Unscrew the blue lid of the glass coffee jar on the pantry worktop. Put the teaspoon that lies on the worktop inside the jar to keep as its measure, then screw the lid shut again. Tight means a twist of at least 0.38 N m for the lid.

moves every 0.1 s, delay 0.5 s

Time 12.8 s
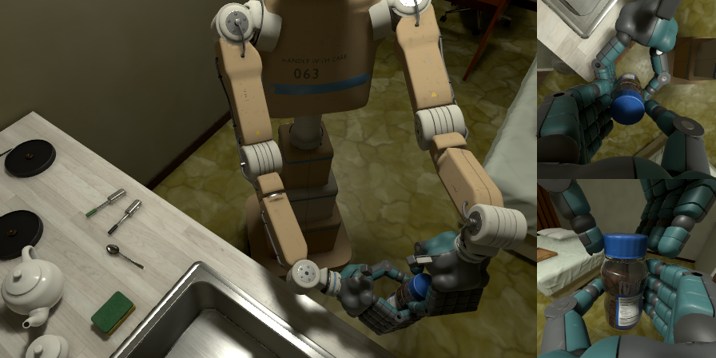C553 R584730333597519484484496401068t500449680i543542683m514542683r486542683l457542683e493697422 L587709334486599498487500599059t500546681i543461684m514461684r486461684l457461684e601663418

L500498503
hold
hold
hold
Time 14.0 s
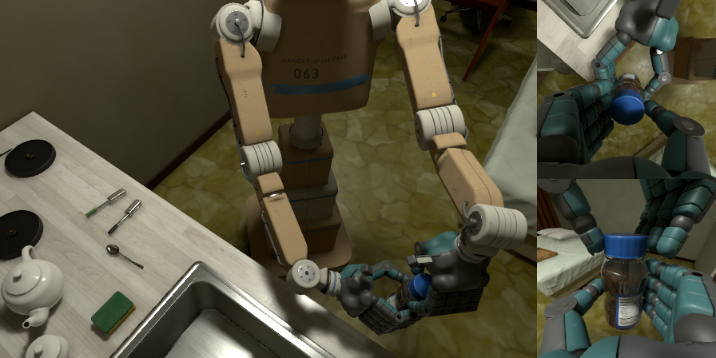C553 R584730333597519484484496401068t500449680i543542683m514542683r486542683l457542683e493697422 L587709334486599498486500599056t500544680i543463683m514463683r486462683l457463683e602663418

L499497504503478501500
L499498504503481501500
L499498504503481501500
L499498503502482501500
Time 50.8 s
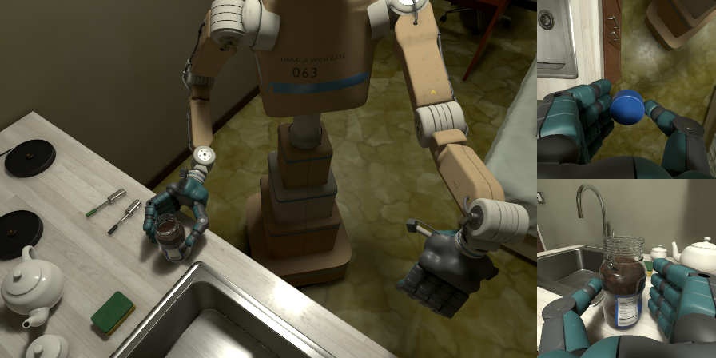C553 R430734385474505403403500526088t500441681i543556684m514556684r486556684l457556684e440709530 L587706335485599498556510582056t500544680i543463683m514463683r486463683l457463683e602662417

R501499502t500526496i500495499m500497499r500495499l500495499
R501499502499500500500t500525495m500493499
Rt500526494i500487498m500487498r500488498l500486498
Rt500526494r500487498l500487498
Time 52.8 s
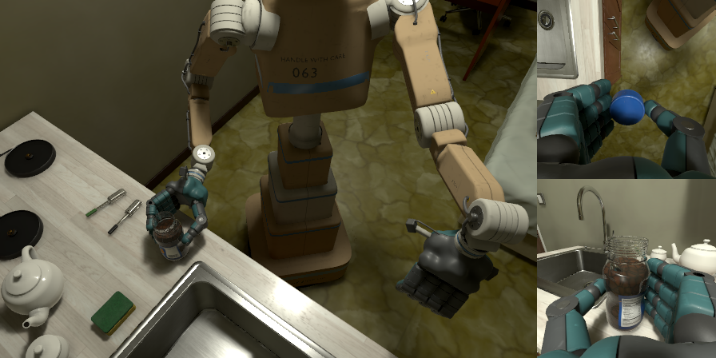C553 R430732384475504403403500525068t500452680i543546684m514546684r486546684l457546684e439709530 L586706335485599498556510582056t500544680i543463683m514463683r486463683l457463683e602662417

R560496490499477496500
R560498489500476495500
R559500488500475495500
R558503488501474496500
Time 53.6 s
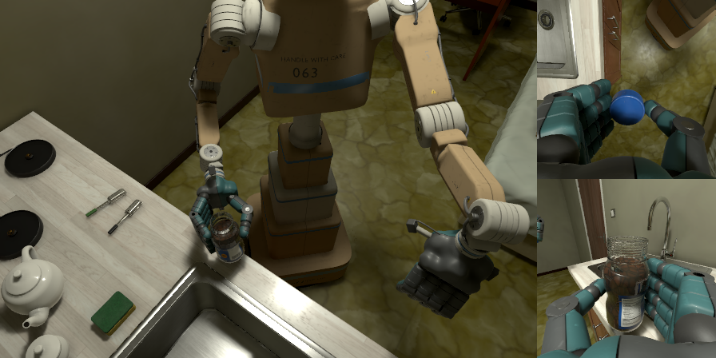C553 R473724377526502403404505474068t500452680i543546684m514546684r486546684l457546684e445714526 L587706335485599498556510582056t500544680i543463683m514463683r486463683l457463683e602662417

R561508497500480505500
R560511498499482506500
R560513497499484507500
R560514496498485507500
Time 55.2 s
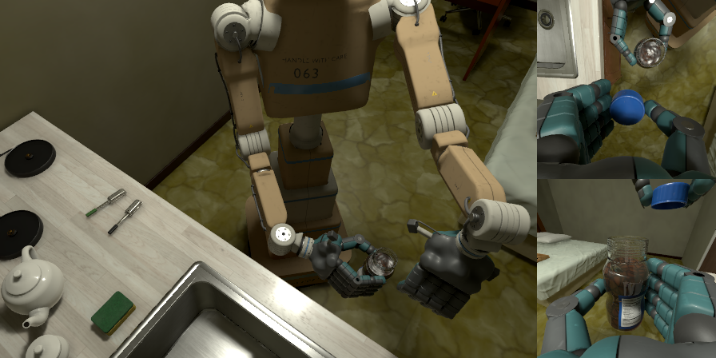C553 R573745358595514473473498404068t500452680i543546684m514546684r486546684l457546684e487722460 L587706335485599498556510582056t500544680i543463683m514463683r486463683l457463683e602663418

R500480480507501501500
R500478490506501501500
R500481500504501501500
R500485504502501500500
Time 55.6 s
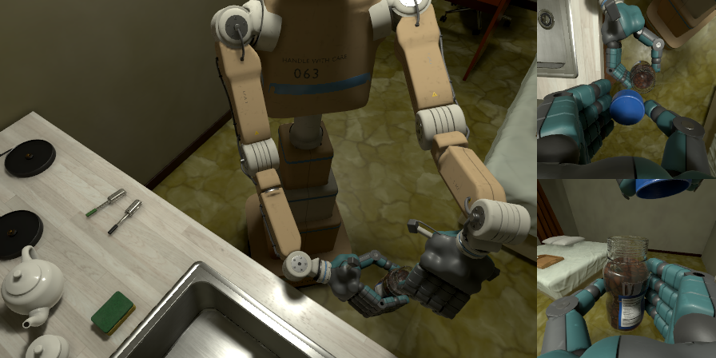C553 R583745346598516484483507402068t500452680i543546684m514546684r486546684l457546684e492708435 L587706335485599498556510582056t500544680i543463683m514463683r486463683l457463683e602663418

R499491505
hold
R499496503
hold
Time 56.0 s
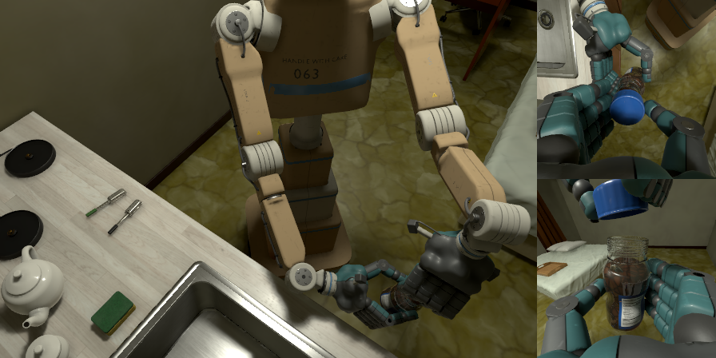C553 R584738338597518486482517403068t500452680i543546684m514546684r486546684l457546684e493698424 L587706335485599498556510582056t500544680i543463683m514463683r486463683l457463683e602663418

hold
hold
R499495504
R499493504
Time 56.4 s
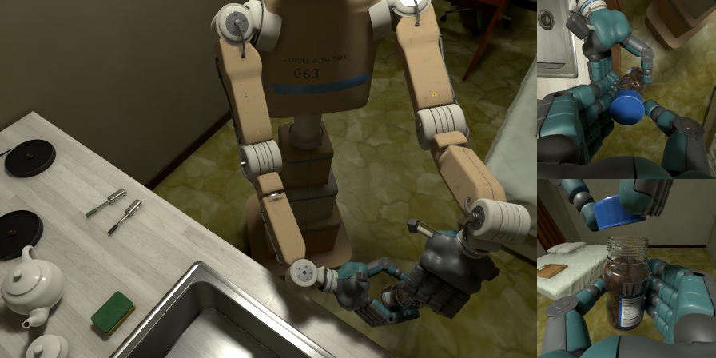C553 R584737338597518485482518403068t500452680i543546684m514546684r486546684l457546684e493699425 L587706335485599498556510582056t500544680i543463683m514463683r486463683l457463683e602663418

R500491503
R500490503
R500490503
R499491503
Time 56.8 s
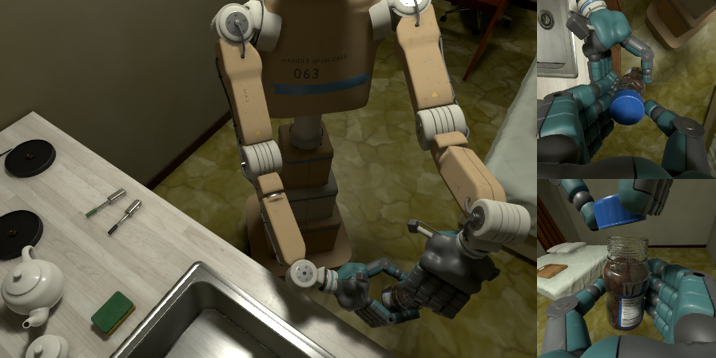C553 R584737338597518485482517403068t500452680i543546684m514546684r486546684l457546684e493699425 L587706335485599498556510582056t500544680i543463683m514463683r486463683l457463683e602663418

R500491504
R500491506
R500492507
R500494508
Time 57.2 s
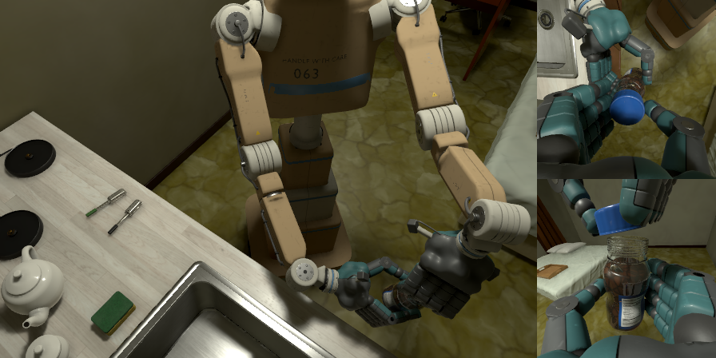C553 R584735338597518485482517403068t500452680i543546684m514546684r486546684l457546684e493699425 L587706335485599498556510582056t500544680i543463683m514463683r486463683l457463683e602663418

R500494508
R500495507498500500500
R500495503495499501500
R500496500492498501500
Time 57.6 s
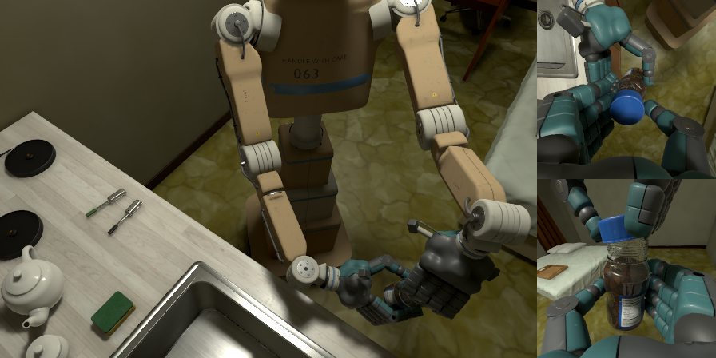C553 R584732338597518485482517403068t500452680i543546684m514546684r486546684l457546684e493701426 L587706335485599498556510582056t500544680i543463683m514463683r486463683l457463683e602663418

R499496498491498501500
R498496498492499501500
R498495498492499501500
R499494499493499501500
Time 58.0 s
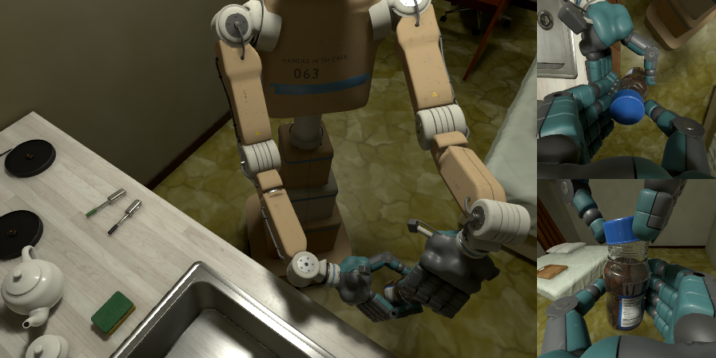C553 R584731340597518484481516403068t500452680i543546684m514546684r486546684l457546684e492703429 L587706336485599499556509582056t500544680i543463683m514463683r486463683l457463683e602663418

R499493499494499500500
R499493499495499500500
R499492499
R499491500498499501500
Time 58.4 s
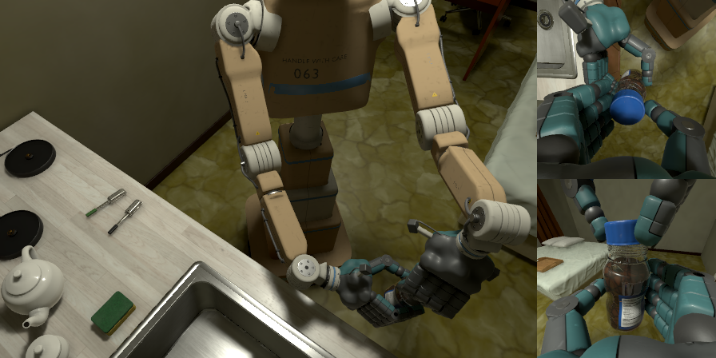C553 R584731337597518484483506402068t500452680i543546684m514546684r486546684l457546684e493701427 L587706335485599499556509582056t500544680i543463683m514463683r486463683l457463683e602663418

R499491501498500501500
R499491502
R499492504
hold
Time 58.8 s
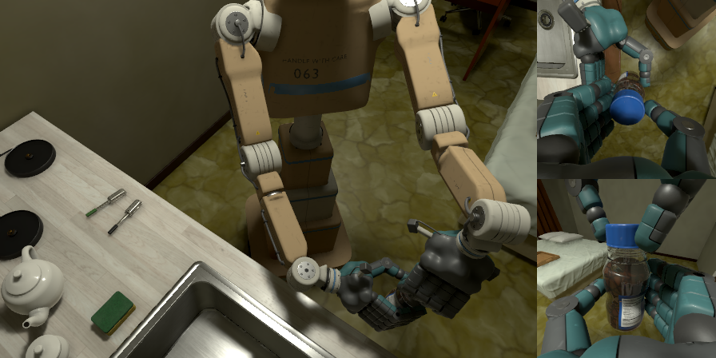C553 R584730335597518484484499401068t500452680i543546684m514546684r486546684l457546684e493699425 L587706335485599498556510582056t500544680i543463683m514463683r486463683l457463683e602663418

hold
hold
hold
L499499504498511500500
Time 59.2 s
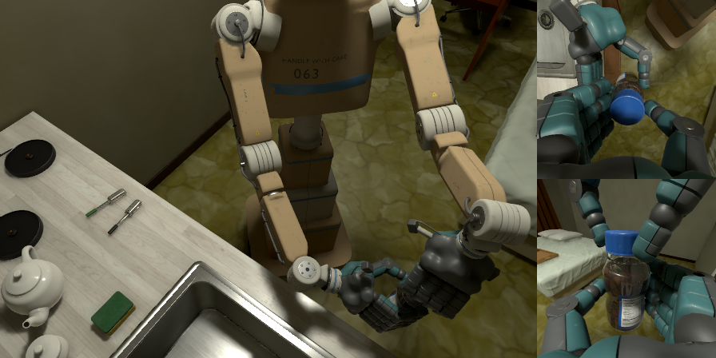C553 R584728335597519484484497401068t500452680i543546684m514546684r486546684l457546684e493699424 L587706335485599498556510582056t500544680i543463683m514463683r486463683l457463683e602663418

L499499504496524500500
L499499504495536499500
L499499504494543499500
L499499503493549499500
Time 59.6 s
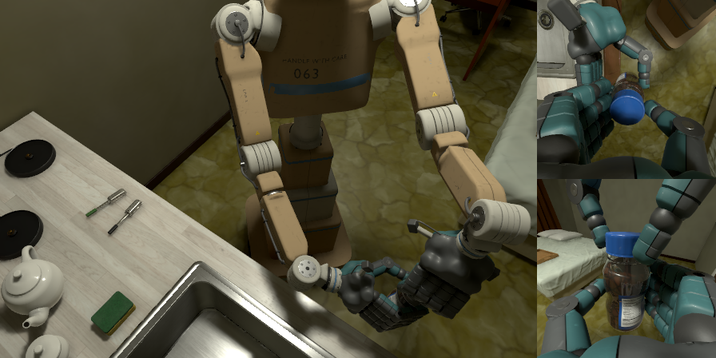C553 R584728335597519484484497401068t500452680i543546684m514546684r486546684l457546684e493699425 L587706335485599499556510582056t500544680i543463683m514463683r486463683l457463683e602663418

L500499503492554499500
L500499503492556499500
L500499503492555499500
L500499503492555499500
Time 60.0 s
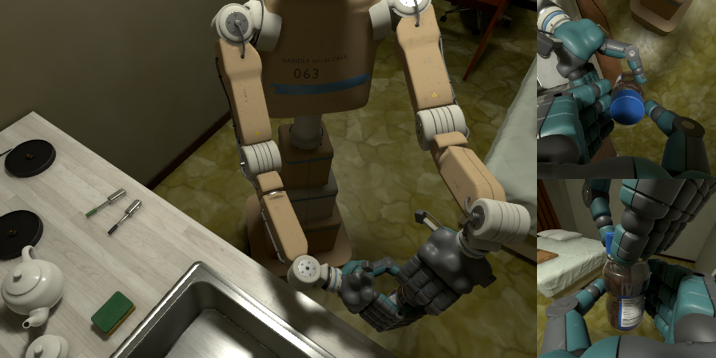C553 R584727335597518484484497401068t500452680i543546684m514546684r486546684l457546684e493699425 L587706335485599498584513553056t500544680i543463683m514463683r486463683l457463683e602663418

L499499503492555498500
L499499502492555498500
L499499502491556498500
L499499502491556499500
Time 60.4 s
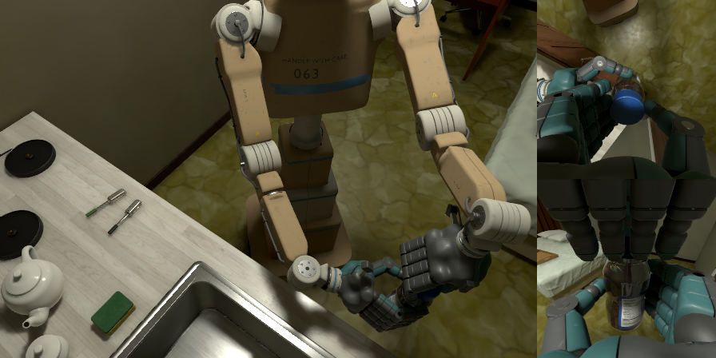C553 R584727335597518484484497401068t500452680i543546684m514546684r486546684l457546684e493699425 L587706336485599499596515476056t500544680i543463683m514463683r486463683l457463683e602664418

L499499502491555499500
L499499501490555498500
L499499501490555498500
L498499501490555499500
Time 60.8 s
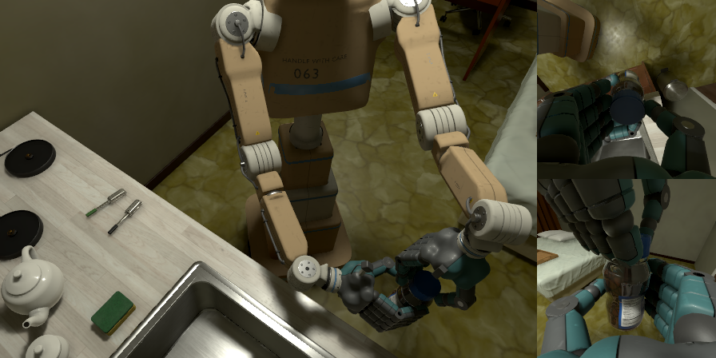C553 R584727335597518484484496401068t500452680i543546684m514546684r486546684l457546684e493699425 L588706336485599499547507412056t500544680i543463683m514463683r486463683l457463683e602663418

L497499501490555500500
L497499502490556500500
L497499502490555500500
L497499503491548501500
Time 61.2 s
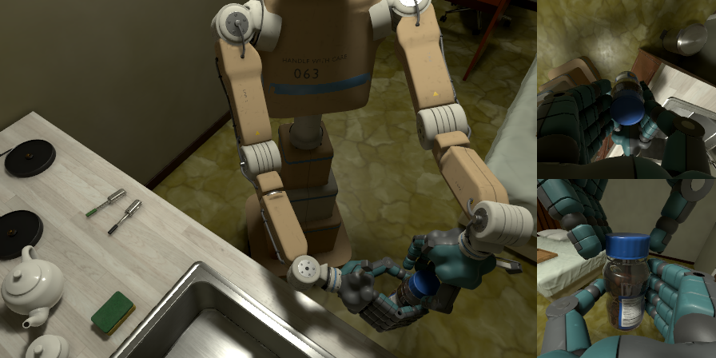C553 R584727335597518483484495401068t500452680i543546684m514546684r486546684l457546684e493699425 L588707336485599500467495406056t500544680i543463683m514463683r486463683l457463683e602662418

L497499503493540501500
L497499503495531501500
R500496503 L497499503496525502500
L497499504496521502500
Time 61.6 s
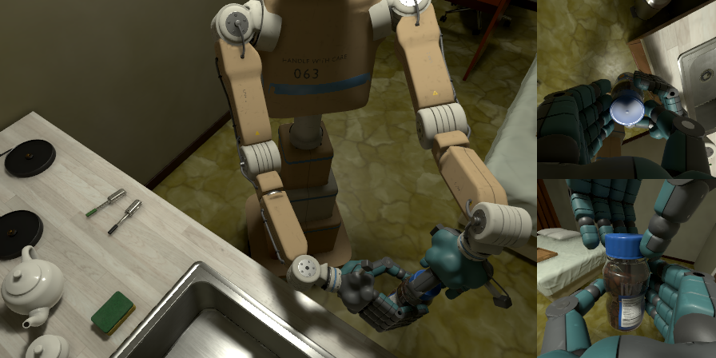C553 R584727335597519484484495401068t500452680i543546684m514546684r486546683l457546684e492699425 L588707335487599500408488462056t500544680i543463683m514463683r486463683l457463683e602661417

L497499504497518501500
L497499504498516501500
L497499504498516501500
L498499504497517501500
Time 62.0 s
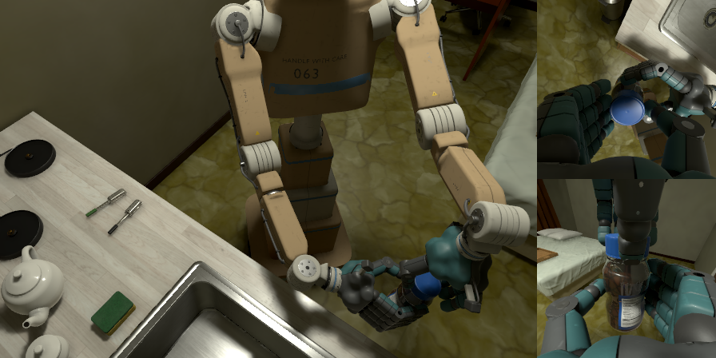C553 R584727335597519484484496401068t500452680i543546683m514546683r486545683l457546683e492699425 L588707335487599499402487517056t500544680i543463683m514463683r486463683l457463683e602662417

L498499504498517502500
R500496504501498499500 L498499504499513502500
R499496503500500500500 L499498504500498500500
L499498504
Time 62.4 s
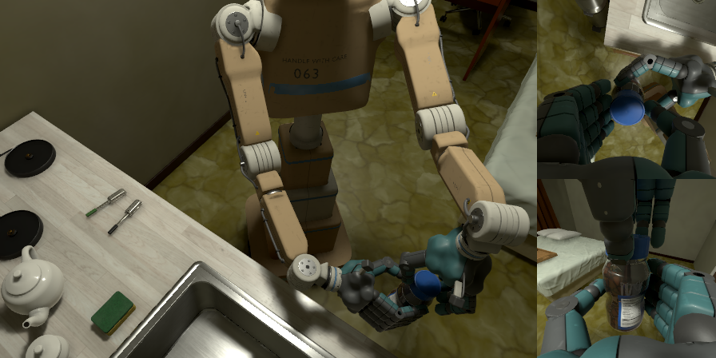C553 R584727335597519483483496401068t500451680i543545683m514545683r486545683l457545683e492700425 L588707335487599498410489542056t500544680i543463683m514463683r486463683l457463683e602662418

hold
hold
hold
Lt500480496i500509498m500511497r500509498l500509498
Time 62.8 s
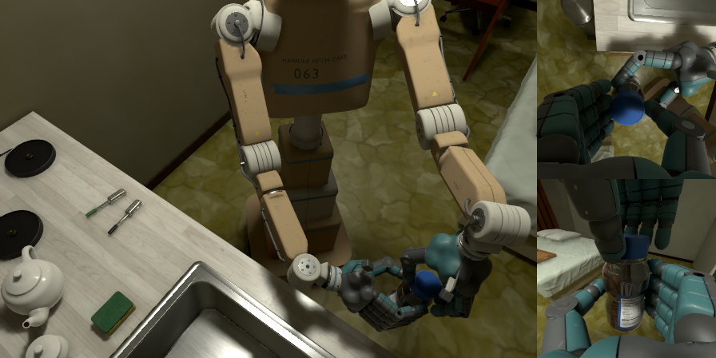C553 R584727335597519482483496402068t500451680i543545683m514545683r486545683l457545683e493700426 L588707335486599498419490557056t500544680i543463683m514463683r486463683l457463683e602662418

Lt500492499i500503499m500504499r500503499l500503499
Lt500501500i500499500m500499500r500499500l500499500
Lt500501500i500499500m500499500r500499500l500499500
Lt500502500i500498500m500498500r500498500l500498500
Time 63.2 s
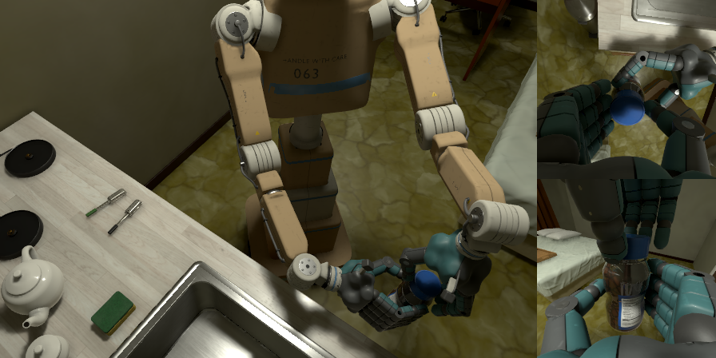C553 R584727335597519483483496402068t500451680i543545683m514545683r486545683l457545683e492700426 L588707335487599498416490554056t500544680i543463683m514463683r486463683l457463683e602663418

Lt500502500i500498500m500498500r500498500l500498500
Lt500505500i500494500m500494500r500494500l500494500
Lt500512500i500488500m500488500r500486500l500488500
Lt500515500i500484500m500484500r500483500l500484500
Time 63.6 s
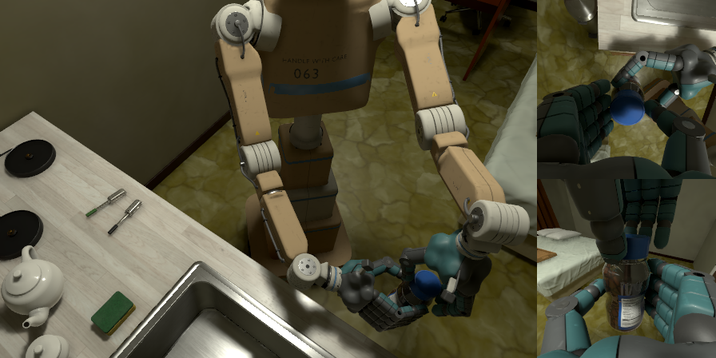C553 R584727335597519483483496402068t500451680i543545683m514545683r486545683l457545683e492700426 L588707335486599498416490554059t500546680i543461683m514461683r486461683l457461683e602663418

Lt500511500r500487500
Lt500506500r500493500
hold
hold
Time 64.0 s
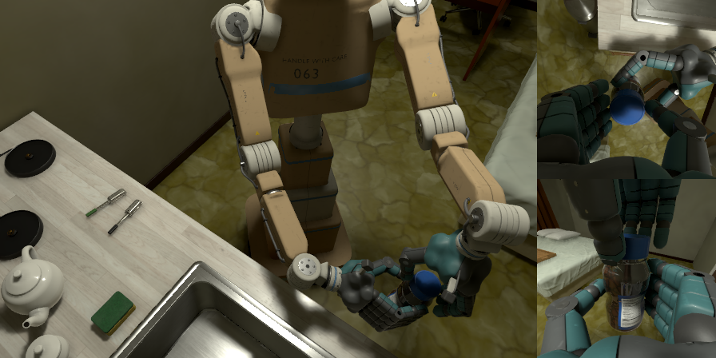C553 R584727335597519482483496402068t500451680i543545683m514545683r486545683l457545683e492700426 L588707335486599498416489553065t500549680i543457683m514457683r486457683l457457683e602663418

hold
hold
hold
hold
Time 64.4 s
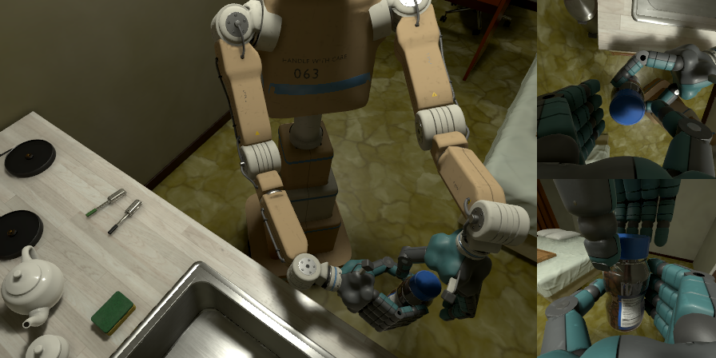C553 R584727335597519482483496402068t500451680i543545683m514545683r486545683l457545683e492700426 L588707335486599498416489553090t500560680i543444683m514444683r486444683l457444683e602663418

L499497504
L500496504
R499497503 L501491503
R498498503 L501485503
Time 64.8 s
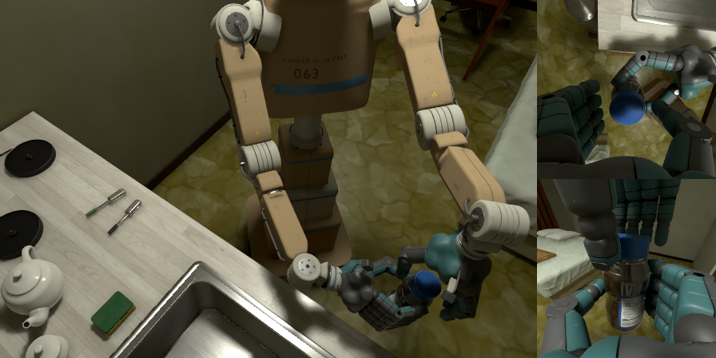C553 R584727335597519482483496402068t500451680i543545683m514545683r486545683l457545683e492700426 L588707335486599498416489553091t500560680i543443683m514443683r486443683l457443683e602663418

R495501504499501500500 L501481504
R491505506499502499500 L501481504
R480509510499505498500 L501485503
R468511514498509497500 L500490503
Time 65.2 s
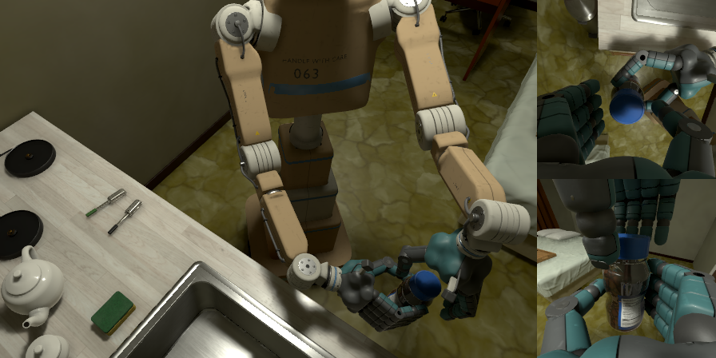C553 R584727335597519482483496402068t500451680i543545683m514545683r486545683l457545683e492700426 L588706335486599498416489553091t500560680i543443683m514443683r486443683l457443683e602663418

R455510520497512496500 L499495504
R447505525496514495500
R443499529496515495500
R443494530496515495500
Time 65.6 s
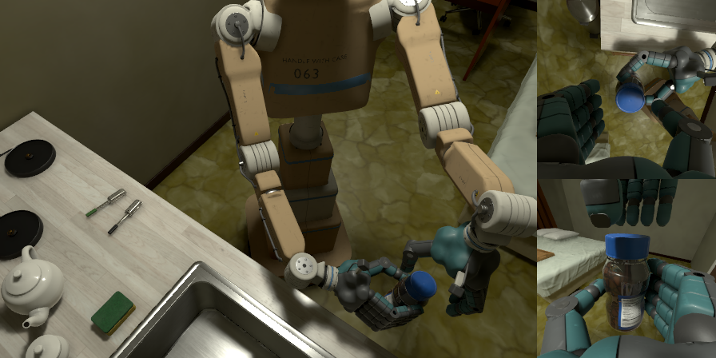C553 R580730336596517478479495402068t500451680i543545683m514545683r486545683l457545683e490705430 L589698335486599498416489553091t500560680i543443683m514443683r486443683l457443683e603659417

R444489527496515496500
R444487524496515496500
R443485521497516496500
R442485519498517496500
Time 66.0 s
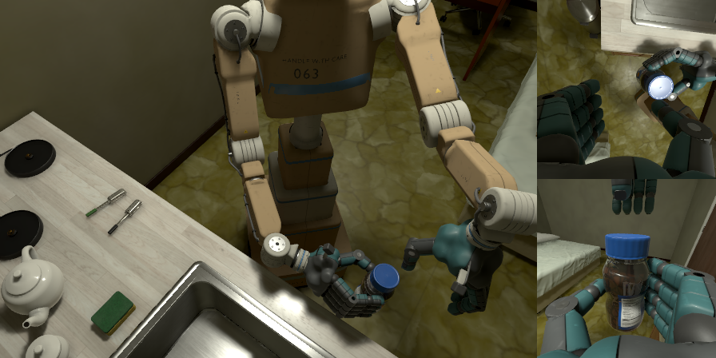C553 R561734344591512461462492408068t500451680i543545683m514545683r486545683l457545683e482717448 L589698335486599498416489553091t500560680i543443683m514443683r486443683l457443683e603659417

R441487516498517496500
R440490514499518497500 L501498503499500500500
R440494514500518497500
R440496515501518498500 L501499503
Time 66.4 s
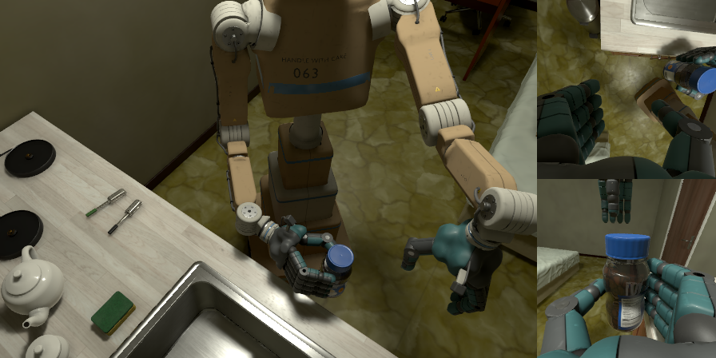C553 R536730355580504441441490420068t500451680i543545683m514545683r486545683l457545683e471726475 L589698335486599498416489553091t500560680i543443683m514443683r486443683l457443683e603658416

R440497517501519499500
R441497519501520499500
R442497520501520499500
R442496521501520499500
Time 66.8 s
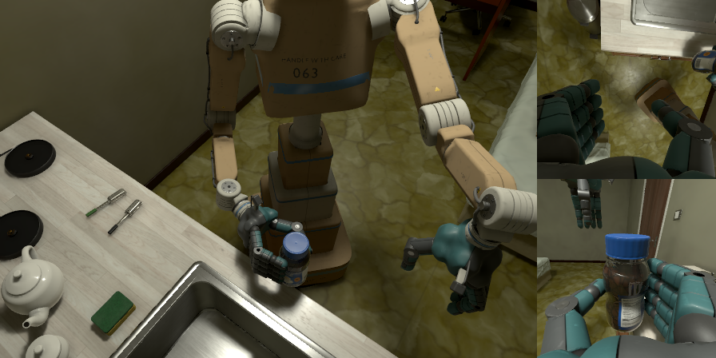C553 R510726362562500422422493438068t500451680i543545683m514545683r486545683l457545683e459725495 L589698335486599498416490553091t500560680i543443683m514443683r486443683l457443683e603658416

R441497521501521499500
R440498520501522499500
R440498518500523499500
R441499516500524499500
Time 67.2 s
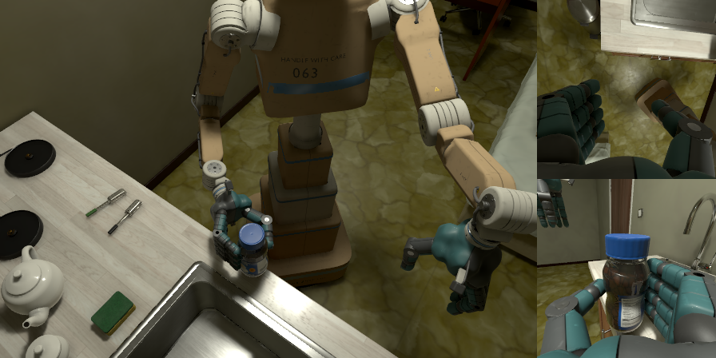C553 R483725369539502408408496461068t500451680i543545683m514545683r486545683l457545683e448719512 L589698335486599498416490553091t500560680i543443683m514443683r486443683l457443683e603658416

R445502515500523500500
R450507515500521500500
R463513512500516500500
R477516508499510500500
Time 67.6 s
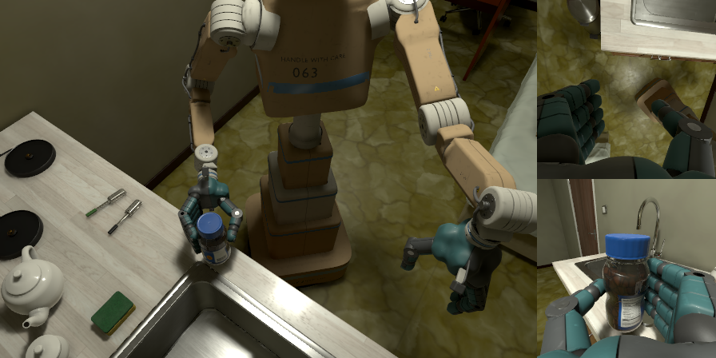C553 R457725378511504401401498489068t500451680i543545683m514545683r486545683l457545683e440711526 L589698335486599498416490553091t500560680i543443683m514443683r486443683l457443683e603658416

R489515504
R497512502500502500500
R501508501
R501505502
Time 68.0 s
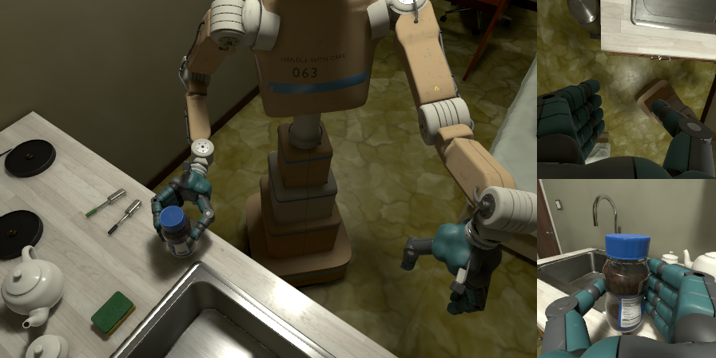C553 R434727385481505402402500519068t500451680i543545683m514545683r486545683l457545683e437707531 L589698335486599498416490553091t500560680i543443683m514443683r486443683l457443683e603658416

hold
L500498502
hold
hold
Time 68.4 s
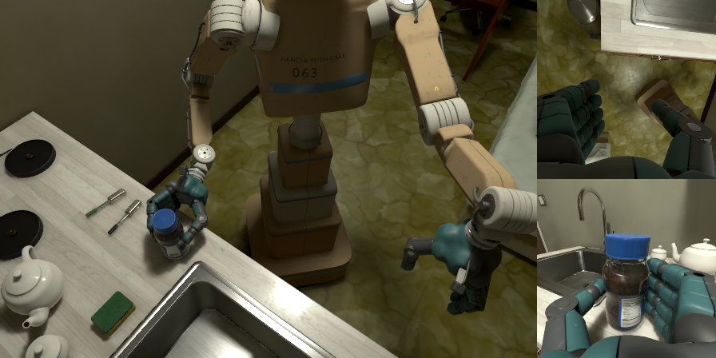C553 R430734386475504403403500525068t500451680i543545683m514545683r486545683l457545683e439708531 L589698335486599498416490553091t500560680i543443683m514443683r486443683l457443683e603658416

R501498501
hold
hold
hold
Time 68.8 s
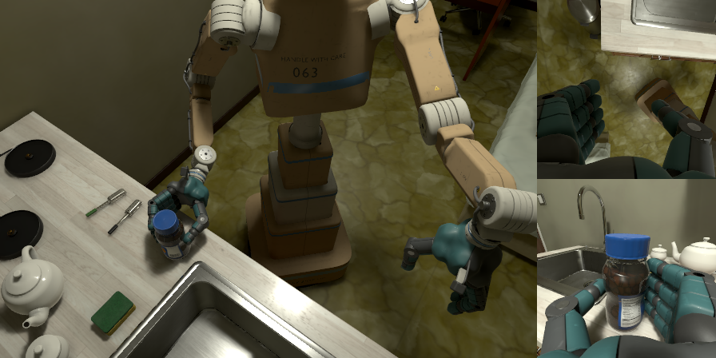C553 R430734386475504403403500525068t500451680i543545683m514545683r486545683l457545683e440709531 L589698335486599498416490553091t500560680i543443683m514443683r486443683l457443683e603658416

hold
hold
hold
hold
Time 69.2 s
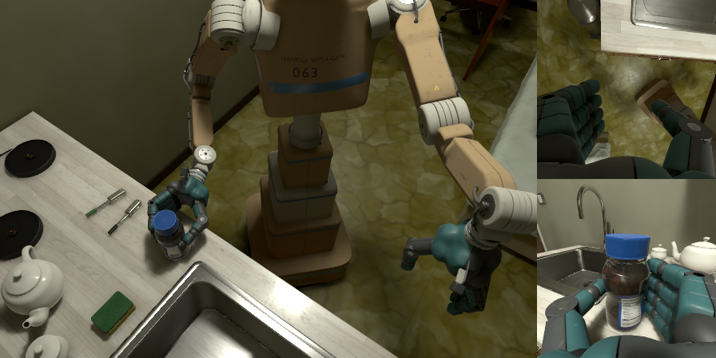C553 R430734386475504403403500526068t500451680i543545683m514545683r486545683l457545683e441709531 L588698335486599498416490553091t500560680i543443683m514443683r486443683l457443683e603658416

hold
R500499501t500513498i500494499m500494499r500494499l500494499
R500500502t500501500i500499500m500499500r500499500l500499500
R500501502t500499500i500501500m500501500r500501500l500501500
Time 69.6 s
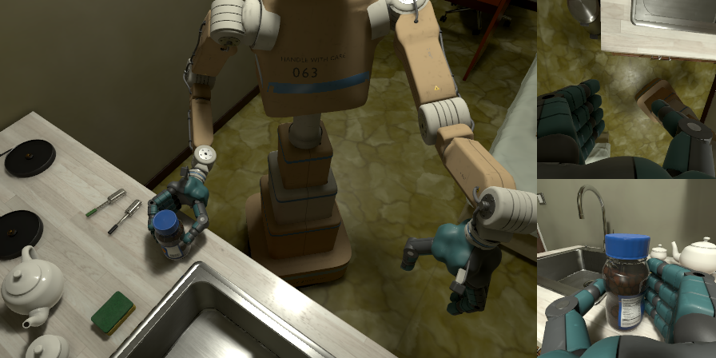C553 R430734386475504403403500526068t500451680i543545683m514545683r486545683l457545683e441709531 L588698335486599498416490553091t500560680i543443683m514443683r486443683l457443683e603658416

Rt500499500i500502500m500502500r500502500l500502500
Rt500499500i500503500m500503500r500503500l500503500 L501499502
Rt500498500i500503500m500503500r500503500l500503500
Rt500492500i500508500m500509500r500508500l500508500
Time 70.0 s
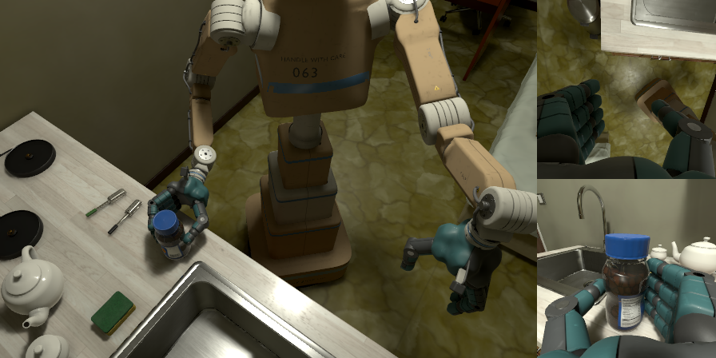C553 R430734386475504403403500525069t500450680i543546683m514546683r486546683l457546683e440709531 L589698335486599498416490553091t500560680i543443683m514443683r486443683l457443683e603658416

R500498501t500488500i500510500m500510500r500510500l500510500
Rt500491501
hold
Rt500498500
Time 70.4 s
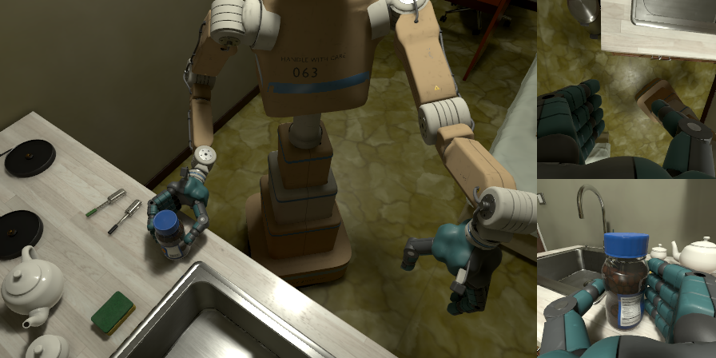C553 R430735386475504403403500525073t500448680i543548683m514548683r486548683l457548683e441709531 L589698335486599498416490553091t500560680i543443683m514443683r486443683l457443683e603658416

hold
hold
hold
hold
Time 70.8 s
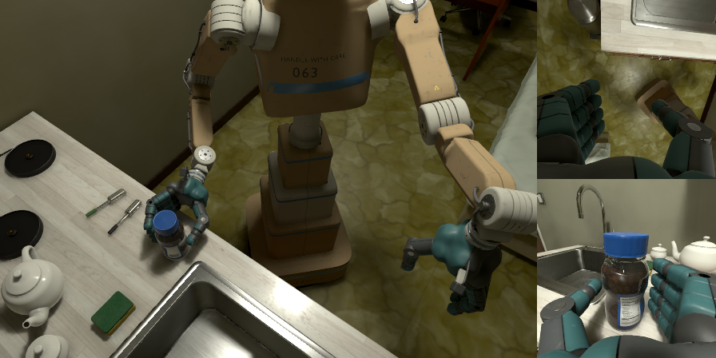C553 R430735386475504403403500525091t500440680i543557683m514557683r486557683l457557683e440709531 L589698335486599498416490553091t500560680i543443683m514443683r486443683l457443683e603658416

R501498502
R502498506
R503497511
R506495519
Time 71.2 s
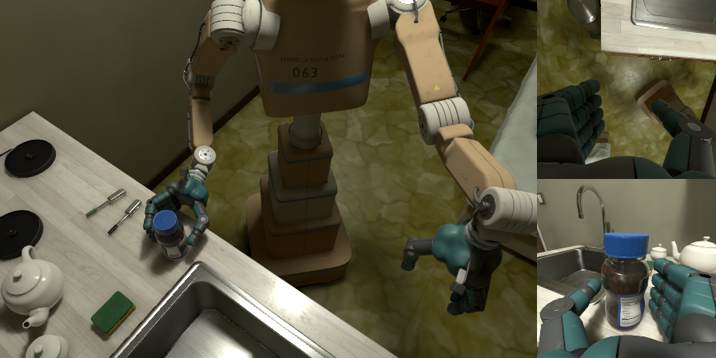C553 R430735386475504403403500525093t500439680i543558683m514558683r486558683l457558683e440709531 L589698335486599498416490553091t500560680i543443683m514443683r486443683l457443683e603658416

R509491529
R511486538
R512478542
R511473541
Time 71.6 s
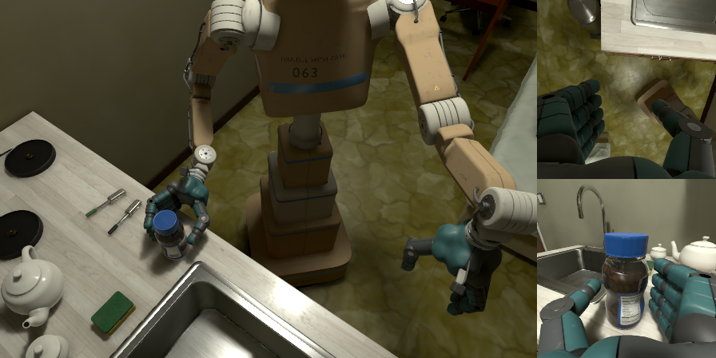C553 R430735387474505403403500526093t500439680i543558683m514558683r486558683l457558683e441709531 L589698335486599498416490553091t500560680i543443683m514443683r486443683l457443683e603658416

R510469537
R508470529
R506477520499500500500
R504486511
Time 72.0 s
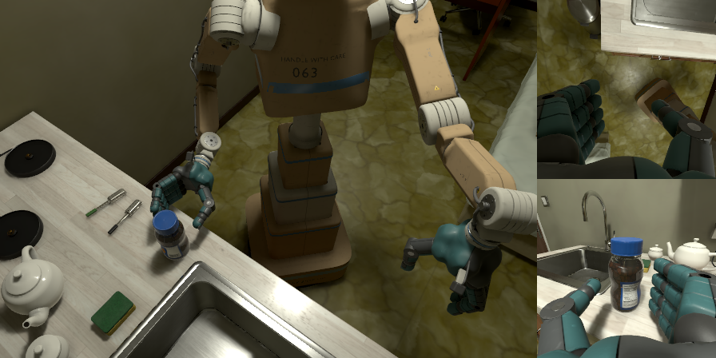C553 R434731400474505404403500526093t500439680i543558683m514558683r486558683l457558683e446704542 L589698335486599498416490553091t500560680i543443683m514443683r486443683l457443683e603658416

R502493504
R501497502
hold
hold
